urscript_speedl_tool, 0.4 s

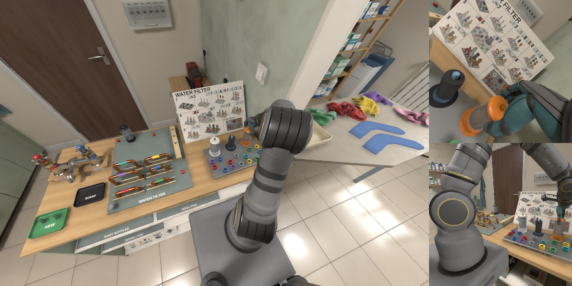R 188 568 549, 0 100 0, -32 0 95, 47, tips 13 10 105, 18 70 105, 3 68 106. Base. Head -19 51. Camera 1544, 0 78 63, 100 0 0

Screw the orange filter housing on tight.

speedl(in_tool([0.001, 0.000, 0.002, 0.01, 0.00, 0.85]), a=5)
rq_move(163)
set_thumb([0.003, 0.036, -0.005])
set_index([0.000, -0.021, -0.004])
set_middle([0.000, -0.009, -0.003])
set_base([0.000, 0.000, 0.000])
set_head([0.00, 0.00])
